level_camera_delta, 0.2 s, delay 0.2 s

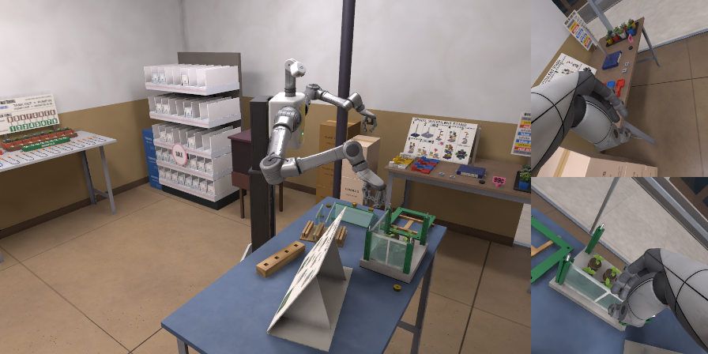R 412 635 1288, -7 100 4, 82 8 -56, 16, tips 16 35 134, 26 67 135, 8 67 134, -11 43 71. L 690 615 2375, 0 100 0, -100 0 3, 18, tips 16 -34 134, 26 -68 135, 7 -68 135, -11 -44 71. Base. Camera 851, -1 37 93, 100 2 0

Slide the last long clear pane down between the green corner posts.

R403512570499482498502t500499500i500500500m500500500r500500500 L499499500500500500501t500500500m500500500r500500500
